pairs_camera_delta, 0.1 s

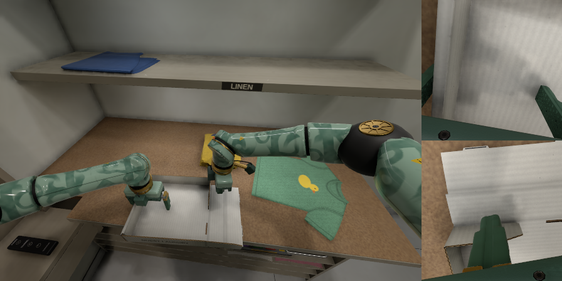R 33 175 581, -2 76 65, 8 65 -76, 0. L -215 238 599, 1 76 65, 100 3 -5, 109. Base. Head 6 40. Camera 583, 0 -76 -65

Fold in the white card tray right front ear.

R: position x=+13 y=+3 z=-18 rotation rx=+0.1 ry=-6.3 rz=-6.6 grip=+2 | L: position x=+0 y=+3 z=+3 rotation rx=+0.0 ry=-0.9 rz=+0.7 grip=+1 | base forward=+0 left=+0 turn_left=+0.0
